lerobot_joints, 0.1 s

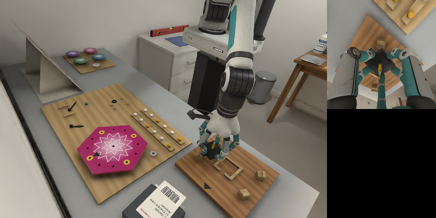R joints -43 52 81 0 46 -122, 518 432 889, 1 0 -100, -97 26 -1, 55, tips 0 -38 147, 33 -12 146, 19 28 146, -20 28 146, -33 -11 146. Torso joints 742. Base. Camera 975 635 1378, -56 -57 -60, -75 65 8
{"j1.pos": -43.3, "j2.pos": 52.5, "j3.pos": 81.1, "j4.pos": -0.3, "j5.pos": 45.6, "j6.pos": -121.5, "grip.pos": 35, "thumb_x.pos": 0.0, "thumb_y.pos": -38.4, "thumb_z.pos": 146.5, "index_x.pos": 33.2, "index_y.pos": -11.6, "index_z.pos": 146.1, "middle_x.pos": 19.4, "middle_y.pos": 27.8, "middle_z.pos": 145.8, "ring_x.pos": -19.7, "ring_y.pos": 28.0, "ring_z.pos": 146.0, "little_x.pos": -33.3, "little_y.pos": -11.3, "little_z.pos": 146.3, "t1.pos": 741.5, "forward.pos": 0.0, "left.pos": 0.0, "turn_left.pos": 0.0}

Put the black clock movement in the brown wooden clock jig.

{"j1.pos": -46.8, "j2.pos": 54.3, "j3.pos": 77.5, "j4.pos": -0.2, "j5.pos": 47.4, "j6.pos": -127.6, "grip.pos": 25, "thumb_x.pos": 0.0, "thumb_y.pos": -23.1, "thumb_z.pos": 140.7, "index_x.pos": 17.0, "index_y.pos": -5.8, "index_z.pos": 139.4, "middle_x.pos": 19.5, "middle_y.pos": 12.2, "middle_z.pos": 140.8, "ring_x.pos": -19.6, "ring_y.pos": 11.2, "ring_z.pos": 141.0, "little_x.pos": -16.8, "little_y.pos": -5.4, "little_z.pos": 139.5, "t1.pos": 741.5, "forward.pos": -0.1, "left.pos": 0.1, "turn_left.pos": 0.0}
